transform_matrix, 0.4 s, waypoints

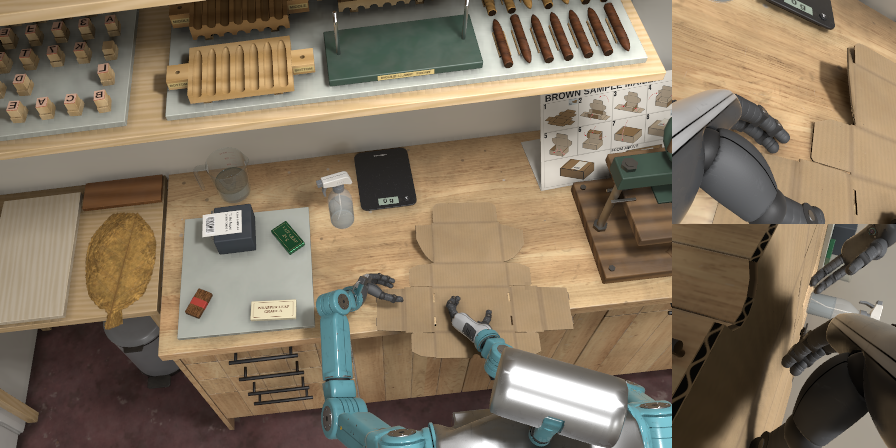R 495 -7 11, 76 -37 -53, 48 87 8, 74, tips 9 3 124, 17 92 125, 4 91 125. L 563 196 39, -8 -89 -45, -86 -17 48, 70, tips 15 -4 124, 21 -89 125, 4 -89 126. Base. Camera -240 290 1676, 54 2 -84, -8 -99 -8
right matrix: -0.438 0.482 0.759 0.495 0.315 0.873 -0.372 -0.007 -0.842 0.076 -0.535 0.011; gripper: 0.074; thumb: 0.009 0.003 0.124; index: 0.017 0.092 0.125; middle: 0.004 0.091 0.125
left matrix: 0.503 -0.861 -0.078 0.563 -0.422 -0.166 -0.891 0.196 0.754 0.481 -0.447 0.039; gripper: 0.070; thumb: 0.015 -0.004 0.124; index: 0.021 -0.089 0.125; middle: 0.004 -0.089 0.126
base: 0.000 0.000 0.000

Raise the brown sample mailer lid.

right matrix: -0.456 0.483 0.747 0.494 0.313 0.873 -0.373 -0.008 -0.833 0.064 -0.549 0.003; gripper: 0.072; thumb: 0.015 0.004 0.125; index: 0.021 0.091 0.126
left matrix: 0.506 -0.859 -0.081 0.544 -0.422 -0.164 -0.892 0.203 0.753 0.485 -0.445 0.038; index: 0.021 -0.089 0.126; middle: 0.004 -0.090 0.125
